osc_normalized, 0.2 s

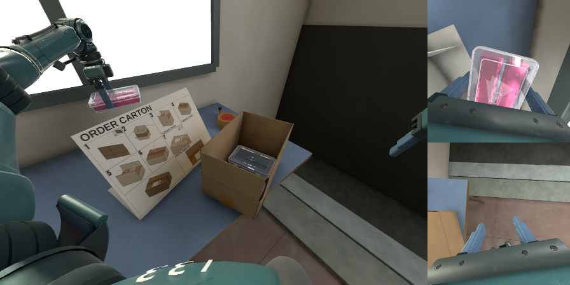R 501 -282 258, 33 -7 -94, -21 -98 0, 60. L 474 615 253, 6 -1 -100, 67 74 3, 106. Base. Head 23 39. Camera 108 34 491, 72 30 -63, 39 -92 0

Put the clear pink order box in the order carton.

[0.000, 0.000, 0.000, 0.000, 0.000, 0.000, -0.09, 0.142, -0.194, 0.235, 0.004, -0.038, -0.125, -0.82, 0.000, 0.000, 0.000, 0.000, 0.000]
